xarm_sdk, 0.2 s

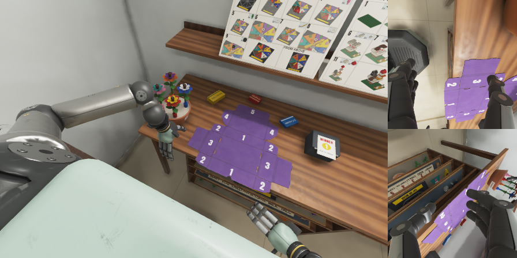R 307 -149 821, 50 61 -62, 0 71 70, 56, tips 0 -40 145, 23 34 146, 0 34 146, -23 34 146. L 422 274 867, 18 -15 -97, 98 -4 19, 126, tips 0 76 145, 23 -74 147, 0 -74 147, -23 -74 147. Base. Camera 119 32 1500, 52 26 -81, 44 -90 0
right.set_servo_cartesian([307.5, -148.8, 820.8, 131.2, 20.8, 158.3])
right.set_gripper_position(379)
right.move_thumb(0.0, -40.1, 144.6)
right.move_index(23.0, 33.8, 146.5)
right.move_middle(0.0, 33.8, 146.5)
right.move_ring(-23.0, 33.8, 146.5)
left.set_servo_cartesian([422.2, 273.8, 866.9, 169.0, 8.2, 86.4])
left.set_gripper_position(850)
left.move_thumb(0.0, 75.7, 144.9)
left.move_index(23.0, -74.1, 146.5)
left.move_middle(0.0, -74.1, 146.5)
left.move_ring(-23.0, -74.1, 146.5)
base.move(0.0, 0.0, 0.0)

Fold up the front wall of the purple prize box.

right.set_servo_cartesian([306.8, -147.4, 821.3, 130.8, 21.1, 158.2])
right.set_gripper_position(350)
right.move_thumb(0.0, -39.1, 144.6)
right.move_index(23.0, 32.8, 146.5)
right.move_middle(0.0, 32.8, 146.5)
right.move_ring(-23.0, 32.8, 146.5)
left.set_servo_cartesian([444.8, 248.0, 854.0, 172.1, 8.9, 99.8])
base.move(0.0, 0.1, 0.0)
